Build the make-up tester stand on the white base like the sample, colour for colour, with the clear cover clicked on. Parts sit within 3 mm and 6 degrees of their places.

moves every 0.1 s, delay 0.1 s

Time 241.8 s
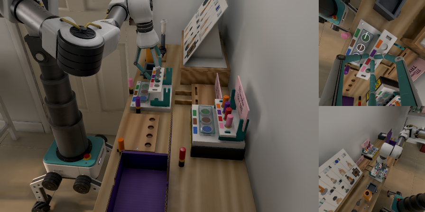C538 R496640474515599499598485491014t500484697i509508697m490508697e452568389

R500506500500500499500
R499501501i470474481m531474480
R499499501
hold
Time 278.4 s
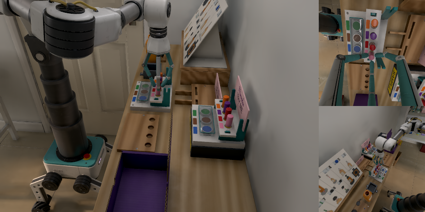C538 R500637459501600498586498449023t500481699i515509699m484509699e451554384

R535461506500492499500
R550472508500490499500i501500500
R562485509500487498500
R567494510500486497500e527498534
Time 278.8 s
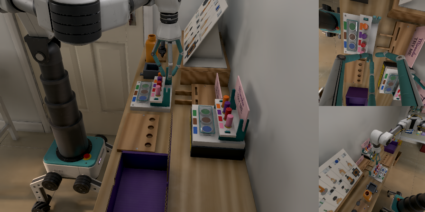C538 R512626461502600498591497458026t500481700i517510699m483510699e455548388

R568500510500486497500e527500537
R569502510500486497500e526501539
R569503510499486497500e525503543
R568504510499486496500e525505547
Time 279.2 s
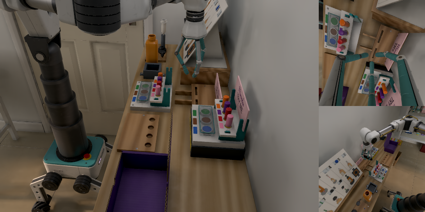C538 R535626464504600499596495473026t500481700i517510699m483510699e464547400

R565507509499487496500
R559514509499488496500
R543520506499491497500
R526523504500494497500
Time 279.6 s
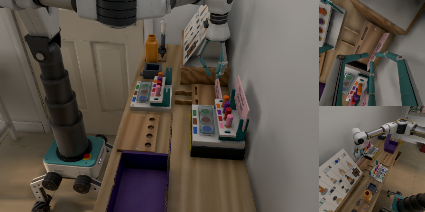C538 R557629467507600499599493487026t500481700i517510699m483510699e472549417

R511517501500497498500
hold
hold
hold
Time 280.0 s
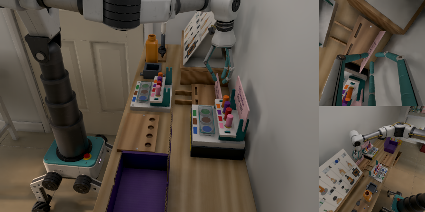C538 R562635467509600500599491491026t500481700i517510699m483510699e474553423

hold
hold
R499509501499500500500
R499518500
R498527500
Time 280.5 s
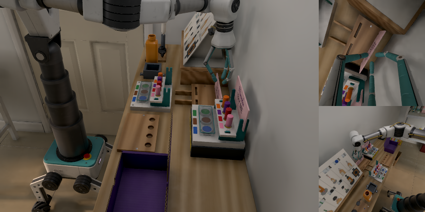C538 R562636467509600499599491491026t500481700i517510699m483510699e474553423

R499527500
R499525501e499513505
R499520501t500503500i498499500m502499500e500510505
R499512501t500505500i496498500m504498500e501505504
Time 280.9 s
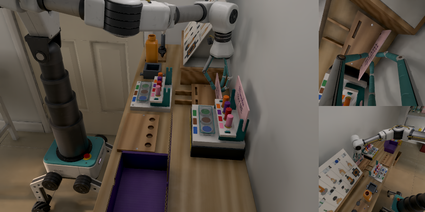C538 R562645467509600499599491491026t500481700i517510699m483510699e474558425

R498506501t500505500m504498500
Rt500505500i496498500m504498500
Rt500505500i496498500m504498500
R499499501t500505500i496498500m504497500
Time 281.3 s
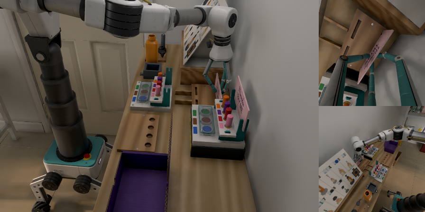C538 R562648467509600499599491491014t500488700i512507699m488507699e474559425

Rt500505500i496498500m504497500
Rt500501500i496498500m504497500
Ri496497500m500499500
Ri496497500m499500500
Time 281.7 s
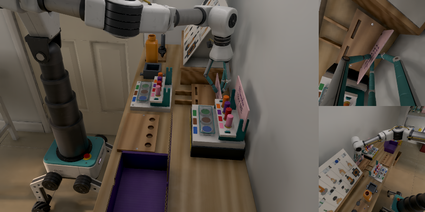C538 R562648467509600499599491491006t500490700i508505700m492505700e474559425

Ri496497500
R499492501t500502499i499498499m502499499
R498481501t500512496i487491494m515491494
R491467502t500522491i475485486m526485487
R477456503500500501500t500528487i468480481m531481482
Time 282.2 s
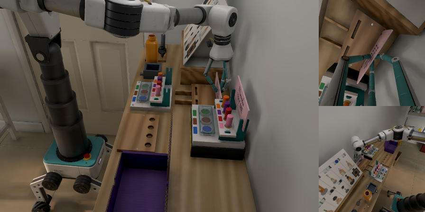C538 R562646467509600499599491491002t500491700i505504699m494504699e474558425

R461453504500500502500
R447457505500500503500m530481482e486477461
R439463506500500503500e483478459
R434467506500500504500
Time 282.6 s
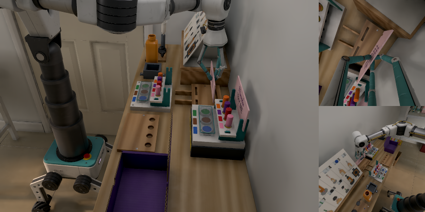C538 R552632468508600499599492491000t500493698i503504699m496504698e471551414

R432469507500500504500
R433469507500500504500
R434472507500500504500
R438478506500500505500e484489476
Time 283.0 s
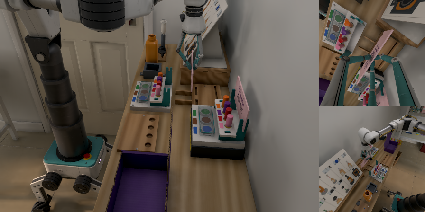C538 R530622470505600499599495491000t500493698i503504699m496504698e465546402

R448490505e488492483
R464504504
R479511503
R490510503500500502500
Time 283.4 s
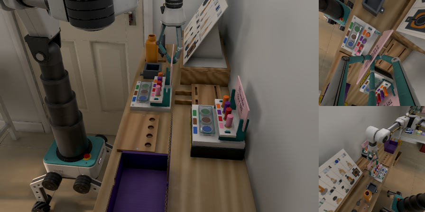C538 R512618471502600499600498491000t500493698i503504699m496504698e461543395

hold
hold
hold
R499499501
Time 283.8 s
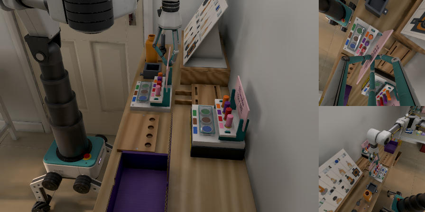C538 R510620471500600499600500491000t500493698i503504699m496504698e460544395

hold
R500501501501500499500
R500504500501499498500
R500508500
R499510500
R499512501
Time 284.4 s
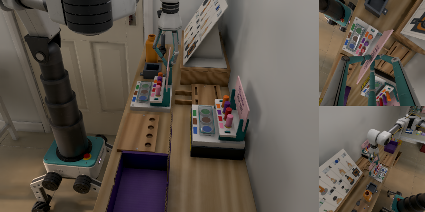C538 R510622471501600500600499492000t500493698i503504699m496504698e460545394

R499512502
R499513501
R499513501
R499514501
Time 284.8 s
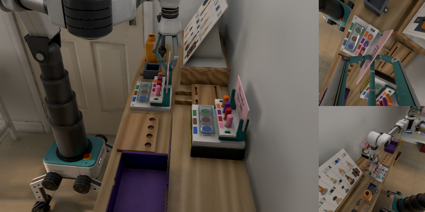C538 R510626471502600500600498492000t500493698i503504699m496504698e460547394

R499513501
R499510501
R499507501
hold
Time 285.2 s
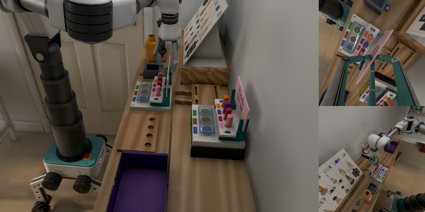C538 R510631471501600500600499492000t500493698i503504699m496504698e460550394

Rm530481483
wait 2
R499500501t500513495i484489492m516490493
Rt500500501i500500501m500500501
Rt500499500i501500500m499500500
R499500501t500499500i501500500m499500500
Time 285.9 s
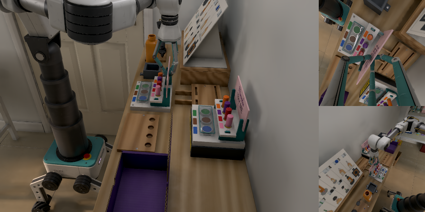C538 R510631471502600500600498492001t500492699i504505699m496505699e460550394

Rt500499499i501500499m499500499
R499497501t500498499i502501499m498501499
R499490501t500491500i510505500m492503500
R499480501t500491501i511504500m492503501
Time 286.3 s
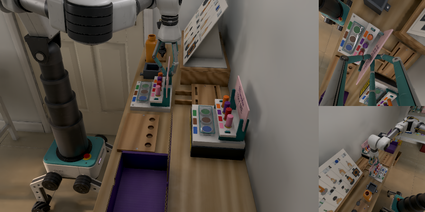C538 R510632471501600500600499492006t500490698i506506699m494506698e460550394

R498467502t500495501i507502500m494502501
R494456502t500498501i503501501m495502501e498477497
R486449503t500493500i506503500m492504500
R476448503t500488500i511506500m488507500
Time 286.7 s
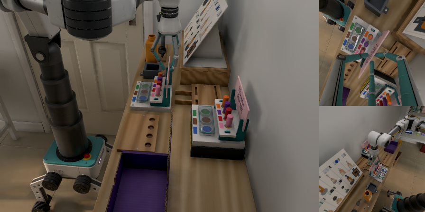C538 R510625471502600500600498492023t500481699i516510699m486509699e460546394

R468453503t500484500i514508500m486508500
R464461504t500484500i515508500m485508500
R469475503t500484500i515508500m485508500
R476487503t500486500i513507500m487508500
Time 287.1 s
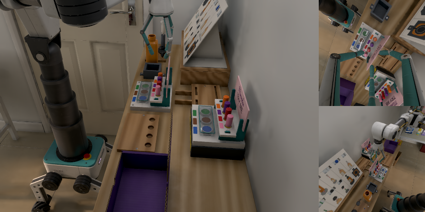C538 R501608472502600500600498492061t500462700i532518699m469518699e457538391

R486495502i508505500m492505500
hold
hold
hold
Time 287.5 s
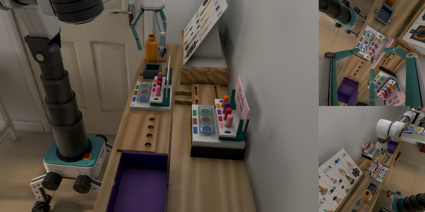C538 R496604472502600500600498492089t500449700i544525699m456525699e456536390

hold
hold
hold
hold
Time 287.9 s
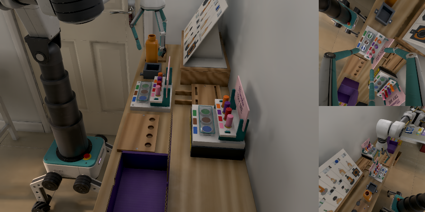C538 R495604473502600500600498492089t500449700i544526699m456526699e456536390

hold
hold
hold
hold
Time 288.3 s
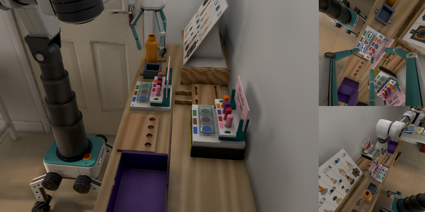C538 R495604473502600500600498492089t500449700i544526699m456526699e456536390

done
